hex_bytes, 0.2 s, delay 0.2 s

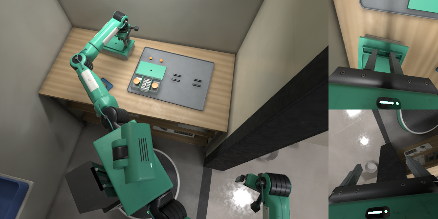R 363 922 25, 0 100 0, -90 0 44, 110. L -276 1101 979, 1 100 0, -34 1 -94, 30. Base. Camera 2014, -1 92 39, 100 1 0

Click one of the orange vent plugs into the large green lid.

800800800800800800000A0581F8A37FC80D7BEBA2800800800
